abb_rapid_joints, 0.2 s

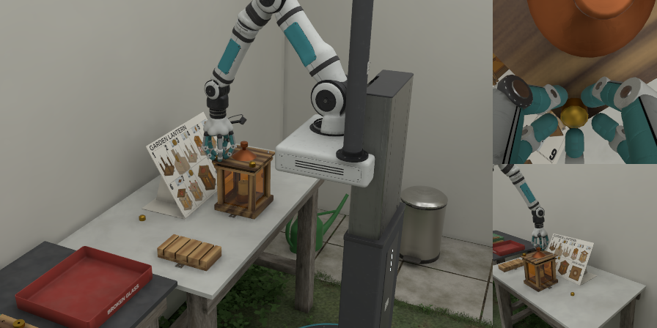R joints 8 31 119 0 30 -97, 506 -58 223, 0 0 -100, 2 100 0, 32, tips 0 -24 146, 22 -8 146, 14 19 146, -14 19 146, -23 -8 146. Torso joints 839. Base. Camera -486 1676 1073, 41 -81 -41, -89 -45 -1
MoveAbsJ [7.6,31.2,119.3,0.3,29.6,-96.7], vmax, fine, tool0;
g_MoveTo 32.1;
Set_thumb [0.0,-24.4,146.2];
Set_index [22.3,-7.7,146.1];
Set_middle [14.2,19.4,146.2];
Set_ring [-14.2,19.0,146.4];
Set_little [-23.2,-7.6,146.1];
Set_torso [838.9];
Set_base [0.0,0.0,0.0];

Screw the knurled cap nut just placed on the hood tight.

MoveAbsJ [7.6,31.3,119.3,0.4,29.3,-123.2], vmax, fine, tool0;
Set_thumb [0.0,-24.5,146.2];
Set_index [21.8,-7.3,146.3];
Set_middle [14.7,20.1,145.5];
Set_ring [-14.2,18.4,146.5];
Set_little [-23.3,-7.7,146.1];
